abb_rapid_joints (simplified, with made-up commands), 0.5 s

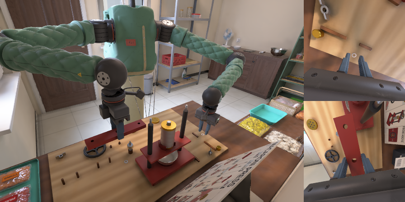R joints 87 50 -91 102 87 -87 -51, 792 -260 220, 0 0 -100, 97 23 0, 40. L joints 67 47 -85 107 71 -83 -5, 719 200 38, 0 0 -100, -91 -42 0, 26. Torso joints 729. Base. Camera 1212 -306 571, -81 33 -49, 36 93 3
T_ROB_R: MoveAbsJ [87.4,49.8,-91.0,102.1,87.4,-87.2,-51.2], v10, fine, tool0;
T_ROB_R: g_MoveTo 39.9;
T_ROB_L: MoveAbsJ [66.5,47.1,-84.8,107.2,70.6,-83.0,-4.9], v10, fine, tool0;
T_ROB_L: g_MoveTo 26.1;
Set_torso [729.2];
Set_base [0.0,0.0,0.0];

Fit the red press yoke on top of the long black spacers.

T_ROB_R: MoveAbsJ [92.8,43.1,-89.1,101.1,92.3,-92.2,-45.6], v300, fine, tool0;
T_ROB_R: g_MoveTo 29.7;
T_ROB_L: MoveAbsJ [66.9,47.1,-85.3,107.1,70.7,-82.6,-4.8], v10, fine, tool0;
Set_torso [730.1];
